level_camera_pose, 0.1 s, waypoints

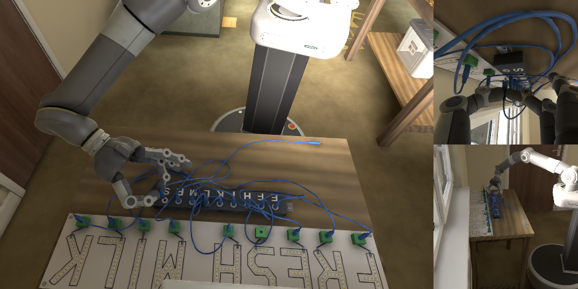R -129 576 261, 71 60 -36, 44 2 90, 3, tips 0 -16 159, 30 93 177, 0 10 161, -30 92 177. Base. Camera 645, 1 82 58, 100 -2 0
R468644315571560464544502590003t500500500i500500500m500500500r500500500 B500500500

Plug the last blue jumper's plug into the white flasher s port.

R468644315571560463544503590000t500513491i500497501m500480486r500497501
